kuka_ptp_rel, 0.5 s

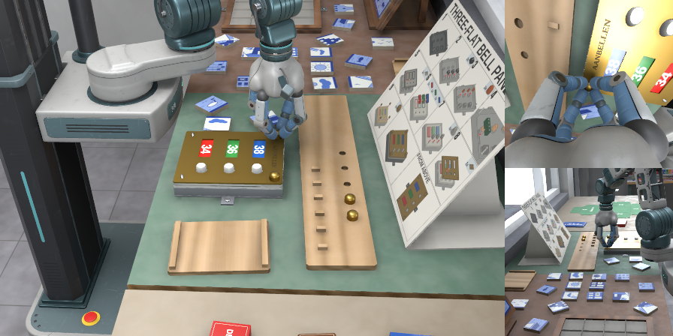R joints -23 73 6 123 0 51 162, 413 -168 55, 0 0 -100, -86 52 0, 12, tips 0 -16 156, 15 0 156, 0 15 157, -16 0 156. Torso joints 500. Base. Camera 457 -1209 725, -7 80 -59, 100 7 -3

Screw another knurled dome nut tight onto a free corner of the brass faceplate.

PTP_REL {A1 1.61, A2 -1.89, A3 -1.27, A4 0.91, A5 -0.04, A6 0.39, A7 -23.98}
GRIP(21.3)
SET_thumb({thumb_x 0.0, thumb_y -5.3, thumb_z 0.7})
SET_index({index_x 6.8, index_y 0.0, index_z 1.1})
SET_middle({middle_x -0.5, middle_y 9.0, middle_z 1.8})
SET_ring({ring_x -7.4, ring_y 0.0, ring_z 1.3})
